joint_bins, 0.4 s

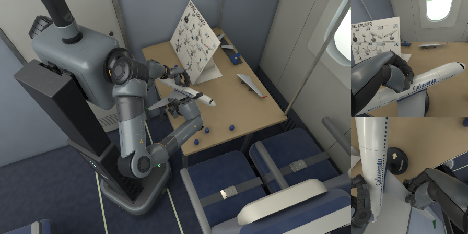R joints -54 33 11 122 -96 66 -91, 258 -217 981, 38 91 -17, -9 -15 -98, 0, tips 14 42 122, 24 58 124, 6 57 124, -14 43 57. L joints 36 5 -84 103 -6 -80 107, 354 -243 1011, 0 -42 -91, -100 5 -2, 0, tips 21 -51 116, 25 -60 124, 6 -65 124, -13 -41 62. Torso joints 814. Base. Camera -321 -660 1939, 44 33 -84, 52 -85 -6

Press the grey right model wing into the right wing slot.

128 128 128 128 128 128 128 0 128 128 128 128 128 128 128 128 128 128 128 128 128 129 129 130 128 127 127 126 128 152 130 130 107 129 128 110 130 128 129 131 128 128 128 128
